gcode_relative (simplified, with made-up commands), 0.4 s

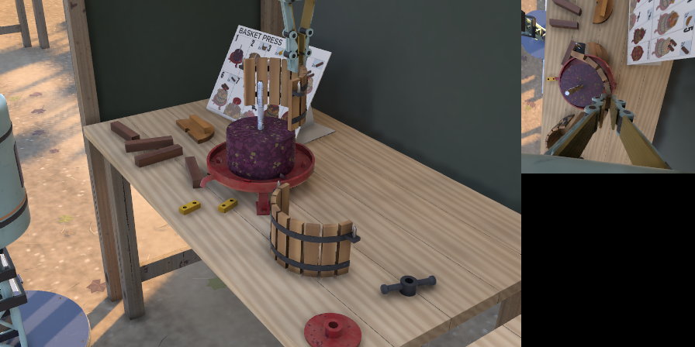R 780 -347 1077, 0 0 -100, 100 3 0, 10. Camera -70 -1513 1531, 47 74 -47, 84 -54 0

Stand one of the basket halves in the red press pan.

G91 G1 X-0.9 Y0.3 Z-9.1 A0.2 B-0.3 C-0.2 S0.0
